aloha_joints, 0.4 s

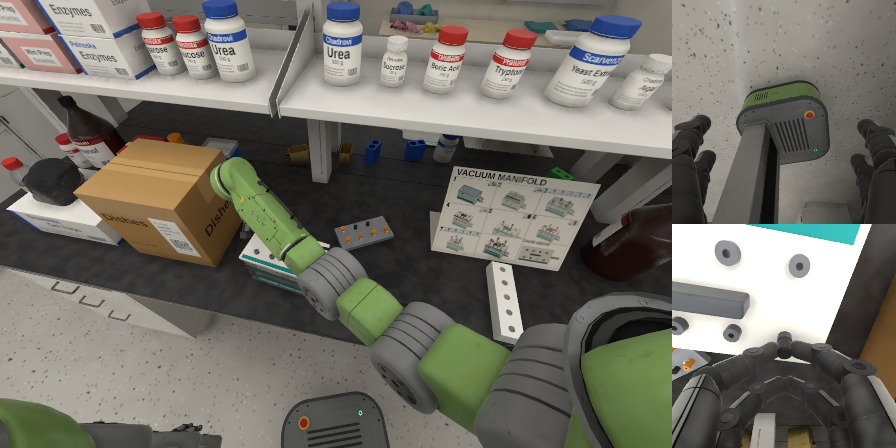R joints -36 41 25 39 128 118 101, 614 128 1071, 25 -8 -97, 29 96 0, 7, tips 18 -11 145, 18 13 146, -18 5 145, -18 -5 145. L joints 84 7 -10 68 147 99 -128, 98 436 694, -7 -28 -96, 97 -26 0, 126, tips 18 74 147, 18 -74 147, -18 -74 147, -18 74 147. Torso joints 846. Base. Head -8 51. Camera 108 -8 1686, 62 -9 -78, -14 -99 0
[1.460, 0.119, -0.168, 1.191, 2.573, 1.725, -2.239, 1.00, 0.018, 0.074, 0.147, 0.018, -0.074, 0.147, -0.018, -0.074, 0.147, -0.018, 0.074, 0.147, -0.631, 0.711, 0.444, 0.683, 2.232, 2.062, 1.764, 0.06, 0.018, -0.011, 0.145, 0.018, 0.013, 0.146, -0.018, 0.005, 0.145, -0.018, -0.005, 0.145, 0.846, 0.000, 0.000, 0.000, -0.141, 0.898]

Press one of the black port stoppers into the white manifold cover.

[1.459, 0.121, -0.169, 1.188, 2.574, 1.722, -2.236, 1.00, 0.018, 0.074, 0.147, 0.018, -0.074, 0.147, -0.018, -0.074, 0.147, -0.018, 0.074, 0.147, -0.631, 0.715, 0.433, 0.681, 2.239, 2.051, 1.771, 0.10, 0.018, -0.014, 0.146, 0.018, 0.016, 0.146, -0.018, 0.008, 0.145, -0.018, -0.008, 0.145, 0.846, 0.000, 0.000, 0.000, -0.141, 0.898]
